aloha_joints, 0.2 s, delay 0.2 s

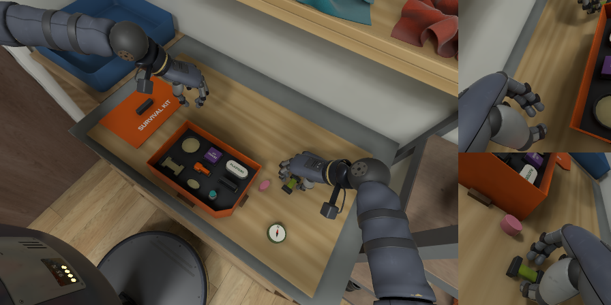R joints 72 54 -84 80 115 -62 -68, 553 -255 37, 1 0 -100, 12 99 0, 31, tips 15 24 124, 24 69 125, 6 70 125, -10 40 66, -22 39 60. L joints 90 44 -94 105 76 -51 22, 555 95 131, 0 0 -100, -72 70 0, 16, tips 14 -31 124, 24 -62 125, 6 -62 126, -10 -40 66, -21 -39 59. Torso joints 647. Base. Camera 254 -207 642, 40 22 -89, 56 -83 4
[1.577, 0.766, -1.645, 1.829, 1.330, -0.887, 0.376, 0.17, 0.014, -0.031, 0.124, 0.024, -0.062, 0.125, 0.006, -0.062, 0.126, -0.010, -0.040, 0.066, -0.021, -0.039, 0.059, 1.265, 0.938, -1.459, 1.404, 2.008, -1.089, -1.179, 0.32, 0.015, 0.024, 0.124, 0.024, 0.069, 0.125, 0.006, 0.070, 0.125, -0.010, 0.040, 0.066, -0.022, 0.039, 0.060, 0.647, 0.000, 0.000, 0.000]

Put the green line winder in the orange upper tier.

[1.577, 0.766, -1.645, 1.829, 1.329, -0.887, 0.376, 0.17, 0.014, -0.031, 0.124, 0.024, -0.062, 0.125, 0.006, -0.062, 0.126, -0.010, -0.040, 0.066, -0.021, -0.040, 0.059, 1.255, 0.934, -1.458, 1.396, 2.007, -1.083, -1.187, 0.26, 0.015, 0.029, 0.124, 0.024, 0.066, 0.125, 0.006, 0.065, 0.125, -0.010, 0.040, 0.066, -0.021, 0.039, 0.060, 0.647, 0.000, 0.000, 0.000]
